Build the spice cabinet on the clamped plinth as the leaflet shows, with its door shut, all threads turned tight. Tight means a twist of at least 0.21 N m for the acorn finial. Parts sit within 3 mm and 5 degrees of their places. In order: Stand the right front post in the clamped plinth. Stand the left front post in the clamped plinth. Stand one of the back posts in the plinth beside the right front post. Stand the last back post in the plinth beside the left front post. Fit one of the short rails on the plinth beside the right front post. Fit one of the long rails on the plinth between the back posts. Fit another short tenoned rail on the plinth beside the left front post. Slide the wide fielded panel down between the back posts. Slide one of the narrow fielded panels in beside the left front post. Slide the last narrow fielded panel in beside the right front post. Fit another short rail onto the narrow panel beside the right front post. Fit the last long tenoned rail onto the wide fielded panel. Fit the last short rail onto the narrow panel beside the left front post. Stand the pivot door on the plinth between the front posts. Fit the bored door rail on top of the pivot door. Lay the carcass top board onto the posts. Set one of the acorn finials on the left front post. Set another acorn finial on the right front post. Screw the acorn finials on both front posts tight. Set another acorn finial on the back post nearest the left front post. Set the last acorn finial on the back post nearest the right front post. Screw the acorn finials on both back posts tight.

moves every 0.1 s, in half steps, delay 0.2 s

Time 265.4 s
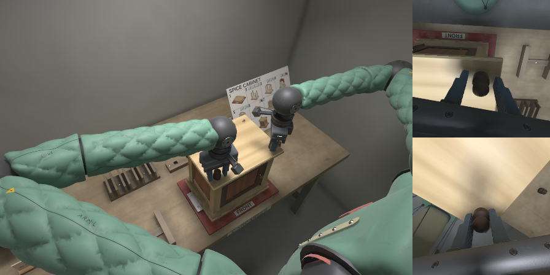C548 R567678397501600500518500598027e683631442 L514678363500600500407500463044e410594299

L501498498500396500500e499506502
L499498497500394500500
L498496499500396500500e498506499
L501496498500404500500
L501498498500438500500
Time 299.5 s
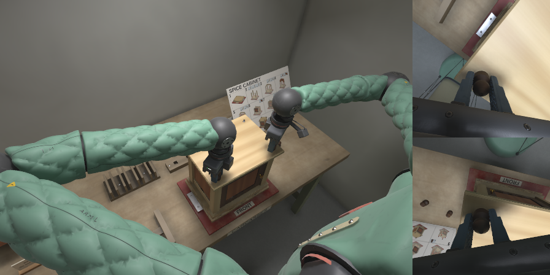C548 R567679397500600500438500421027e683642440 L513679364500600500561500579027e410591300

hold
hold
L500498496500500500513
hold
hold
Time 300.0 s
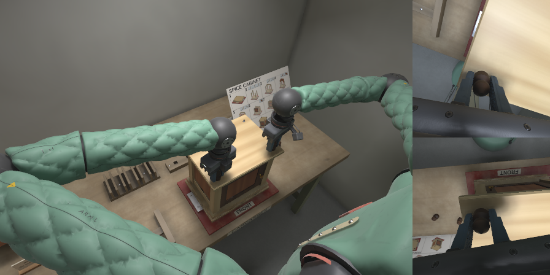C548 R567679397500600500424500435027e683643440 L514679364500600500576500565027e410592300

hold
hold
R500498496500524500500e502502501
R500498496500558500500
R499498497500580500500
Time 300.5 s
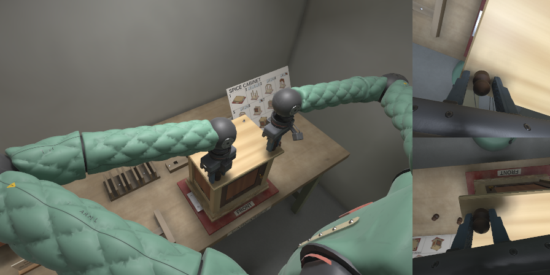C548 R567679397500600500423500436027e682643440 L514680363500600500576500565040e410592300

R499498497500586500500
R499498497500586500500e498510499
R499498497500584500500
R499498497500584500500
R499498497500586500500
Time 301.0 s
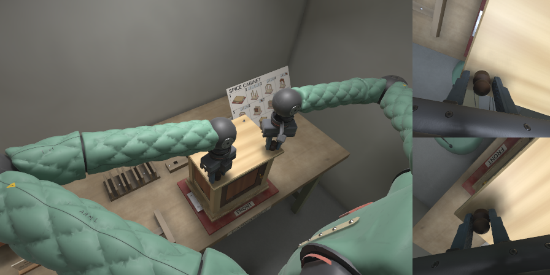C548 R567679397500600500401500511027e682645439 L514680363500600500576500565040e410592300

R499498497500562500500
R499498497500532500500 L501498498
R499498497500512500500
R501498498500506500500
R501498498501504498500
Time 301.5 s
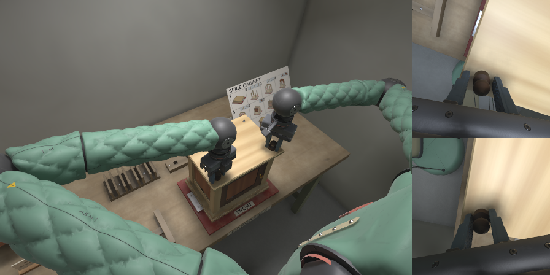C548 R566679397500600499416500554027e682647439 L514680364500600500576500565040e410592300

R499498497501504498500
R499498497500504500500
hold
hold
R501498498502500501511
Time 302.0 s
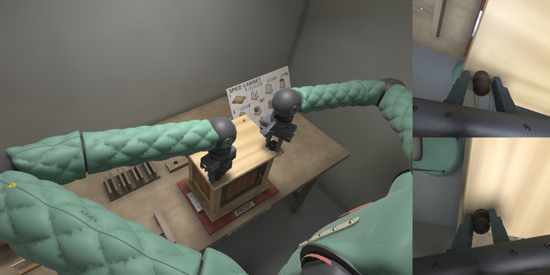C548 R566679397500600499417500556027e682647439 L514680364500600500576500565040e410592300

hold
hold
hold
R500496496500490500500
R500496496500458500500
R499496497500428500500e495486504
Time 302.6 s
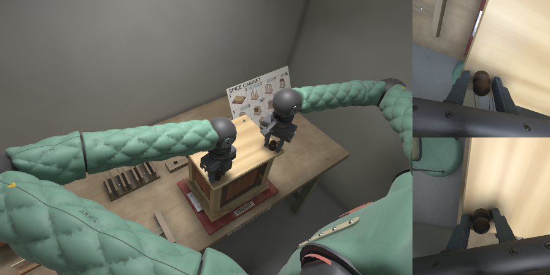C548 R567680397500600500417500556038e683647439 L514680364500600500576500565040e410592300

R499496497500414500500
R499496497500412500500
R499498497502412501500
R501496498502412501500
R501496498500414500500
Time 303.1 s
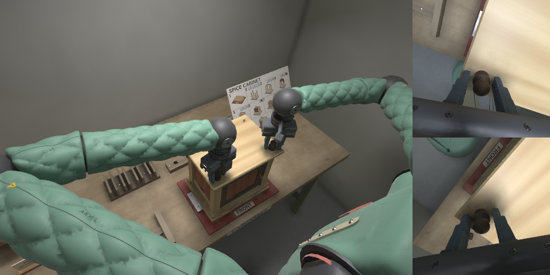C548 R567679396500600499400500498038e683645439 L514680364500600500576500565040e410592300

R499496497500424500500e498488503
R499498497500456500500
hold
hold
R499496497500502500462
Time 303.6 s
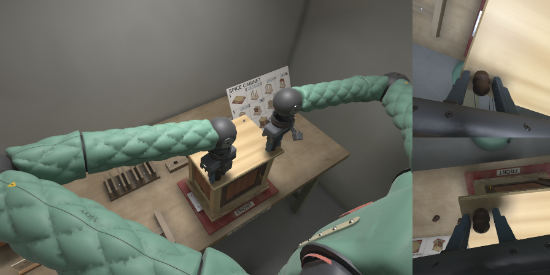C548 R567679397499600500423499436038e683642440 L514679364500600500576500565040e410591300

hold
hold
hold
R499498497500510500500
R499498497500542500500
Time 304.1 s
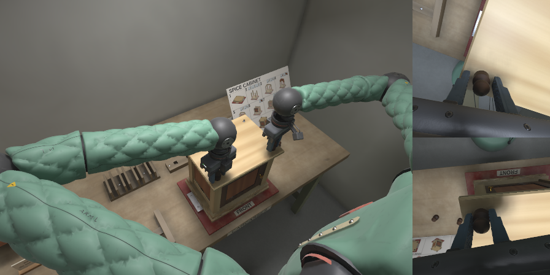C548 R567679397500600499423499436027e683642440 L514680364500600500576500565040e410592300

R499498497501572498500
R499498497501586498500
R499498497500586500500
R499498497502586501500
R499496497502584501500e500508500
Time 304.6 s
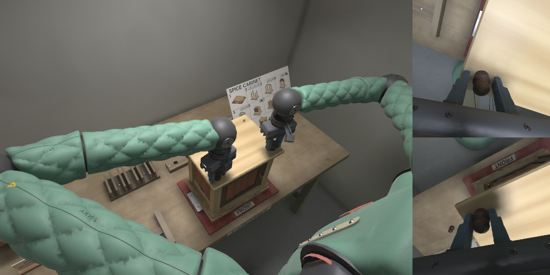C548 R567679397500600500402500482028e682645439 L514680364500600500576500565040e410592300

R500498496500588500500
R500498496500578500500
R499498497500550500500
R501498498500526500500
hold
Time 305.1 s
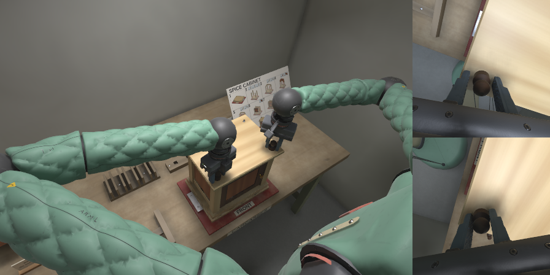C548 R566679397500600500414500552028e682647439 L514680363500600500576500565040e410592300

hold
R501498498500500500513 L499498497500500500460
hold
hold
R500496496
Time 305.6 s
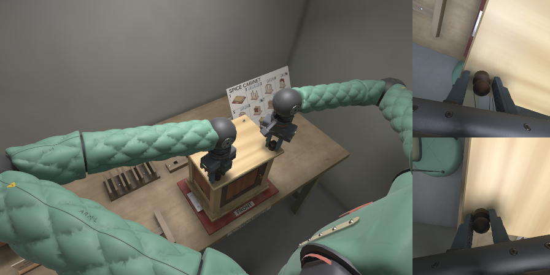C548 R567679397500600500418500557038e682647439 L513680364500600500576500565028e410592300

hold
L499496497500524500500e502498504
L499496497500558500500
L499496497500580500500
R499498497 L501496498500584500500e502498504
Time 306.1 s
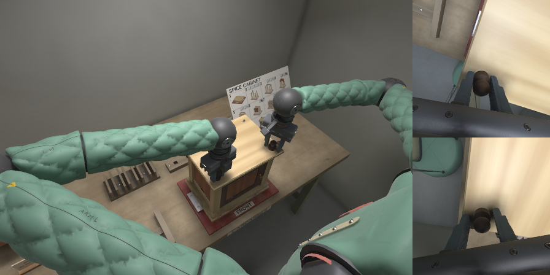C548 R567679397500600500418500557040e682647439 L514680364500600500580500561027e410591300

L501498498500586500500
L500498496500586500500e502498504
L500498496500570500500
L501498498500548500500
L501498498500534500500
